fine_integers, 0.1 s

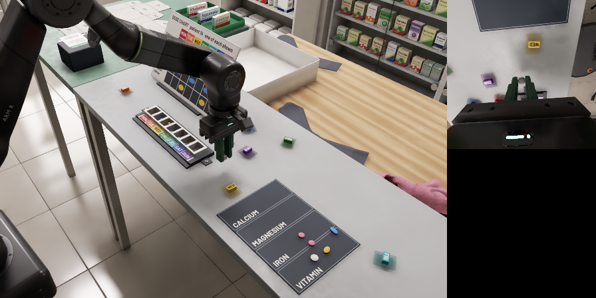R 632 -158 58, 0 0 -100, -99 10 0, 15. Base. Camera 80 -722 729, 54 55 -64, 71 -70 -1
63212,-15834,5752,20997,-23303,32,1515,0,0,0

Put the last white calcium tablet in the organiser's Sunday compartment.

62700,-10783,5775,21017,-23311,-33,1221,0,1,0
